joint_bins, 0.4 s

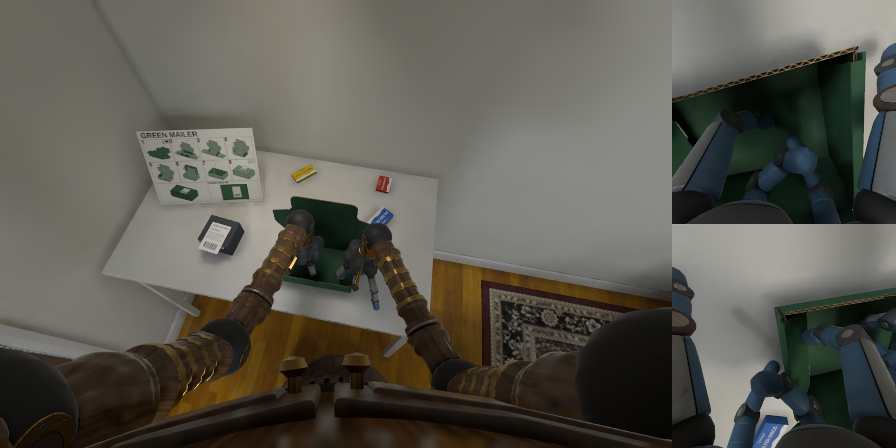R joints -40 -3 25 82 10 -75 -11, 503 -94 52, 4 17 -99, 91 40 10, 101, tips 0 -146 157, 47 0 178, 0 -26 114, -22 0 179. L joints -6 11 -17 62 3 -74 -52, 562 75 20, 0 0 -100, -29 96 0, 101, tips 0 146 157, 31 -3 178, 0 25 113, -20 0 178. Torso joints 714. Base. Camera 96 -4 1140, 48 -3 -88, -6 -100 0

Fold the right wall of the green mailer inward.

128 128 128 128 128 129 123 131 128 128 128 121 128 130 128 128 128 128 128 128 128 128 128 128 128 128 128 132 128 128 128 128 128 128 128 128 128 128 128 128 128 128 128 128
